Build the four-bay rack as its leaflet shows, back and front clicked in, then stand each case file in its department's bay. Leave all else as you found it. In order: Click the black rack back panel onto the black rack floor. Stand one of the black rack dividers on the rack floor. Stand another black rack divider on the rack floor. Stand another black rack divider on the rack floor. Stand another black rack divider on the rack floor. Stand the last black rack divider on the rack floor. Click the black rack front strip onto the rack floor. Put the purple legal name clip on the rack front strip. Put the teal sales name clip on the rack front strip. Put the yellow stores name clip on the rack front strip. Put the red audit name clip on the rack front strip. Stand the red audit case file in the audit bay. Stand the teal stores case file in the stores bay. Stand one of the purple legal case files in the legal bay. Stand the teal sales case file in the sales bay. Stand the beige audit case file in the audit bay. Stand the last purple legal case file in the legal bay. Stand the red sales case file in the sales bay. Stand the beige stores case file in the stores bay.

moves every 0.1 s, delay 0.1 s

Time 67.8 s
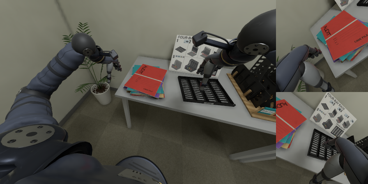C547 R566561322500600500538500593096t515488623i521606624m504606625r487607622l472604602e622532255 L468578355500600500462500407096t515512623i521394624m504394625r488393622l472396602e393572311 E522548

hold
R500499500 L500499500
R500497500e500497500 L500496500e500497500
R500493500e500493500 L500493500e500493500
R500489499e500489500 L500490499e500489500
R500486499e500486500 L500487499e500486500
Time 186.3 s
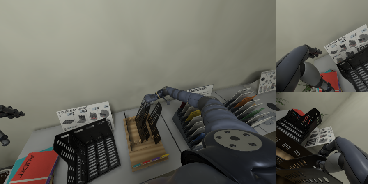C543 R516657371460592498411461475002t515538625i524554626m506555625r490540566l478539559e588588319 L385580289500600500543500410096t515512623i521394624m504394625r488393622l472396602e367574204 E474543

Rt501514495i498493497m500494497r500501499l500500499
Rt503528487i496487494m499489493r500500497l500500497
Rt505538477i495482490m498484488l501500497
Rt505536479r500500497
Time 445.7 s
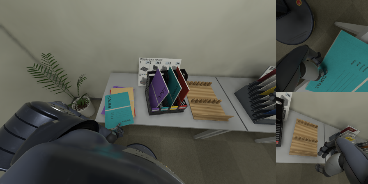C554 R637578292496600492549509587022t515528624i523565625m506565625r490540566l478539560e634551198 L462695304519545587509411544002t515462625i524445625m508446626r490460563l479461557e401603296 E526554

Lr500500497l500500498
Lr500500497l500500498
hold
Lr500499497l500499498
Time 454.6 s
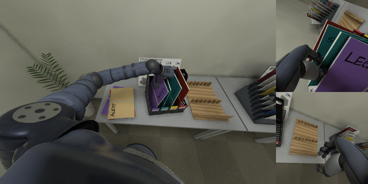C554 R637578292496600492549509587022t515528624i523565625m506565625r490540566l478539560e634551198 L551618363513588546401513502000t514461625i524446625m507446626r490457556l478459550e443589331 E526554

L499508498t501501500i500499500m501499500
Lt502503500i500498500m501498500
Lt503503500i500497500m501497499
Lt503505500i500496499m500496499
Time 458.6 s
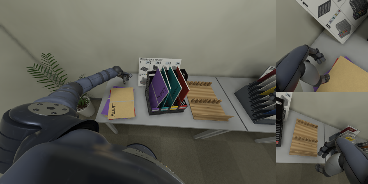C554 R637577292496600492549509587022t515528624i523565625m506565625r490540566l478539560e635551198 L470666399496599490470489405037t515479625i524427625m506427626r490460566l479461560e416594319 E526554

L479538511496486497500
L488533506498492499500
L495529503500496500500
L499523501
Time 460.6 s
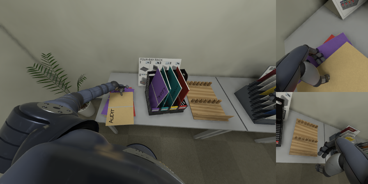C554 R637578292496600492549509587022t515528624i523565625m506565625r490540566l478539560e634551198 L461692383503599485489485402037t515479625i524427626m506427625r490460566l479461560e415603310 E526554

L500485487499503501500t500495499i500502500m500503500
L501478491500507504500t500491498i499504499m500504499r500499498l500500498
L502483484500514507500t500491498i499506499m500504499r500500497
L503493474500520510500t500499500i500501500m500501500r500500501l500500501
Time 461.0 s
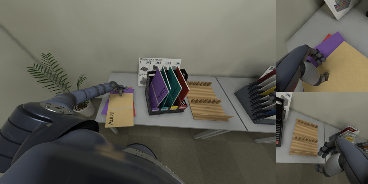C554 R637578292496600492549509587022t515528624i523565625m506565625r490540566l478539560e634551197 L461685377497599485482485403027t515473623i523430625m506431625r490460565l479461559e408600307 E526554

L503498468501524513500t501493498i500504499m500505499r499500500l501500500
L503498466502526514500t500504502i501501501m500500501r500500502l500500501
L503498465502526513500t500497500i500502500m500502500r500499500
L503498465501526513500t499506502i500499501m500498501r500500501l500500501
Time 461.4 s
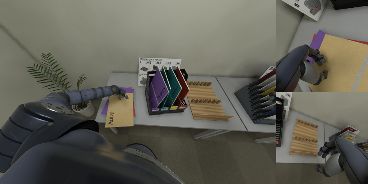C554 R637578292496600492549509587022t515528624i523565625m506565625r490540566l478539560e634551198 L461684363474596493451481415021t516470623i524433625m506434625r490460565l479461559e403597306 E526554

L503499464501526514500e494492501
L503499464501526514500
L502498464501526514500
L502498464501526514500
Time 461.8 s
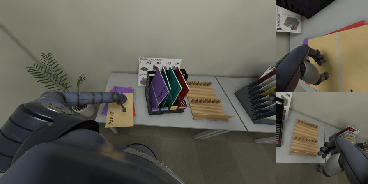C554 R637578292496600492549509587022t515528624i523565625m506565625r490540566l478539560e634551198 L461683348454588510427469439026t515473625i523432626m506433625r490460566l479461560e399593305 E526554

L502499464501527513500
L501499463501526513500
L501499463502526514500
L501499464502526514500
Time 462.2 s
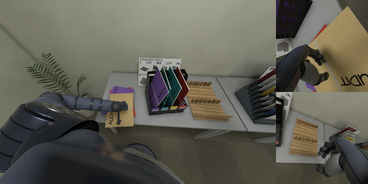C554 R637578292496600492549509587022t515528624i523565625m506565625r490540566l478539560e634551198 L462681333446577533416454470026t515474625i523432626m506433625r490460566l479461560e398593304 E526554

L501499464501526514500
L501499464501526514500
L500499464502526514500
L499499464502526514500
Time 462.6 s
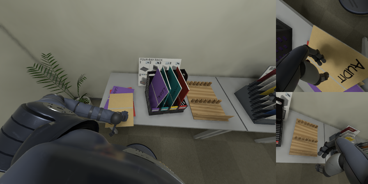C554 R637578292496600492549509587022t515528624i523565625m506565625r490540566l478539560e634551198 L462681318449565557422437502026t515474625i523432626m506433625r490460566l479461560e399596302 E526554

L499499464501526514500
L499498464501526514500e507510497
L499498464502526513500e508511497
L499499467502525513500
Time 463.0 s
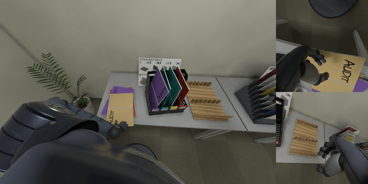C554 R637578292496600492549509587022t515528624i523565625m506565625r490540566l478539560e634551198 L462679302464553576444422527026t515474625i523432626m506433625r490460566l479461560e401600300 E526554

L499503473501522512500
L499507481501519511500
L499511489501516509500
L499514495501514507500
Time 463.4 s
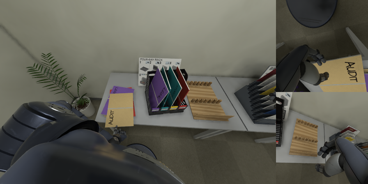C554 R637577292496600492549509587022t515528624i523565625m506565625r490540566l478539560e634551198 L462681292482546587469414540026t515474625i523432626m506433625r490460566l479461560e404604298 E526554

L500517499501514507500
L499519502501514507500
L499520502500513507500
L500520502500513507500
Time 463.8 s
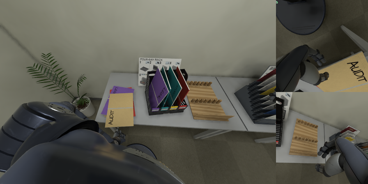C554 R637577292496600492549509587022t515528624i523565625m506565625r490540566l478539560e634551198 L463688292496543590488410543026t515474625i523432626m506433625r490460566l479461560e408607298 E526554

L500518502500512506500
L500515502501510505500
L499509501500506503500
hold
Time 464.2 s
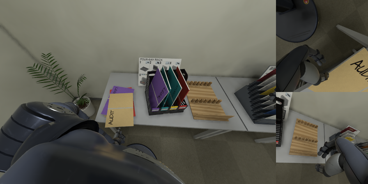C554 R637577292496600492549509587022t515528624i523565625m506565625r490540566l478539560e634551198 L463696293507542590503409542026t515474625i523432626m506433625r490460566l479461560e411609298 E526554

L500500500
L500500500500500500500
L500500501
L499500507
L498500514
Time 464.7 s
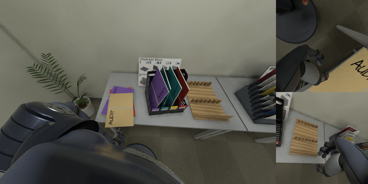C554 R637577292496600492549509587022t515528624i523565625m506565625r490540566l478539560e634551198 L463696294508543590503410543026t515474625i523432626m506433625r490460566l479461560e411609298 E526554

L497500518500501500500
L497500518
L497500517
L498500515t500494500i500505500m500504500
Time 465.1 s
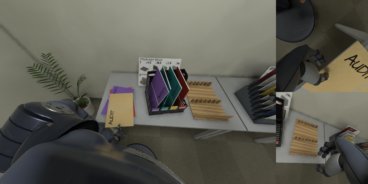C554 R637577292496600492549509587022t515528624i523565625m506565625r490540566l478539560e634551198 L462696301508543590504410543026t515474625i523432626m506433625r490460566l479461560e410606301 E526554

L499500509t500493500m500505500
Li500506500m500505500
Lt500494500i500506500m500505500
Lt500495500i500506500m500505500
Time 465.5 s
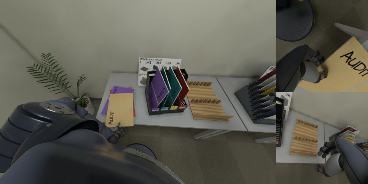C554 R637577292496600492549509587022t515528624i523565625m506565625r490540566l478539560e634551198 L462696304508543590504410543015t515467625i523438626m506438625r490460566l479461560e409605303 E526554

Lt500495500i500506500m500505500
Lt500494500i500506500m500505500
Lt500500499i500506500m500505500
Lt500500499i500502499m500505500
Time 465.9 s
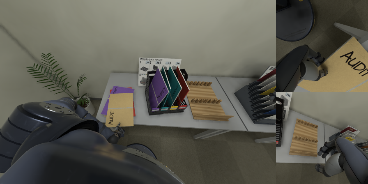C554 R637577292496600492549509587022t515528624i523565625m506565625r490540566l478539560e634551198 L462696304508543590504410543005t515464625i524444626m506443626r490460566l479461560e409605303 E526554

Lt501490498i499505498m500502499
Lt502479494i498508497m499505497r500500498l500500498
Lt503471489i497512495m499509494r500500497
Lt503471487i497514494m499511493l501500497
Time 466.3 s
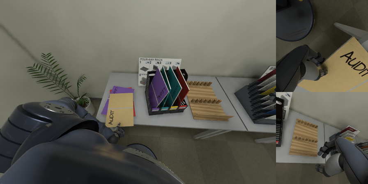C554 R637577292496600492549509587022t515528624i523565625m506565625r490540566l478539560e634551198 L462696304508543590504410543003t515462625i524444626m506444626r490460565l479461559e409605303 E526554

L500501500500501501500i497516493m499512493r500500497
Li497515494r500500497l501499497
Lt503472488
Lr500500497l500500498
Lr500499497l500500498
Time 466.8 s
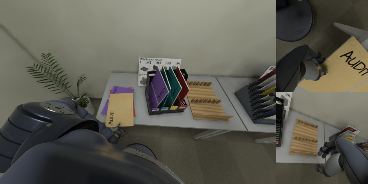C554 R637577292496600492549509587022t515528624i523565625m506565625r490540566l478539560e634551198 L462696305509542590505409542002t515462625i524445626m505445625r490460561l479460555e409605303 E526554

hold
L500498500499500500500r500499497l500499498e501497504
L499486502497500499500
L499471504495500499500
L499455507493499498500r500499499l500499499
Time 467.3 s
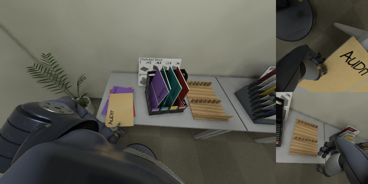C554 R637578292496600492549509587022t515528624i523565625m506565625r490540566l478539560e634551198 L462694305509543590504410543001t515461625i524445626m505445625r490459557l478459552e408603304 E526554

L501444510491499497500
L506440515491496497500
L513440520491491497500t503473488i496515494r499499499l500500499
L525446526491484496500
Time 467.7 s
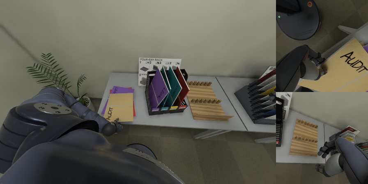C554 R637578292496600492549509587022t515528624i523565625m506565625r490540566l478539560e635551198 L462672309508554584499416554001t515461625i524446626m505445625r490458556l478458551e399588309 E526554

L535455533491478496500e519490525
L542462537492474496500e531498529
L545465539493472495500e537501528
L545465539492472495500
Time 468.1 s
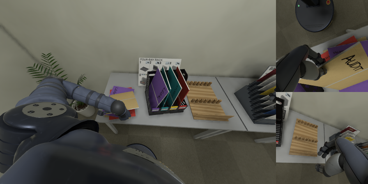C554 R637578292496600492549509587022t515528624i523565625m506565625r490540566l478539560e634551198 L475651321488565575476425562000t514461625i523447626m505445624r490458556l478458551e405582319 E526554

L541464539492472495500
L528462539491473492500
L513460538490475489500
L493458537489477486500
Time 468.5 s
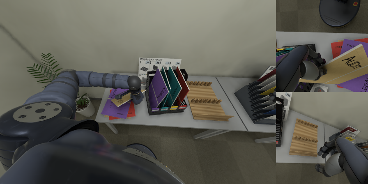C554 R637578292496600492549509587022t515528624i523565625m506565625r490540566l478539560e634551197 L491636337466576555445436554000t513462625i523448625m505446624r490458556l478458551e418580328 E526554

L480455535489479483500
L480449531490481482500t505471488i498511495m500510496r500499500
L490443524492482483500
L508441515495484487500
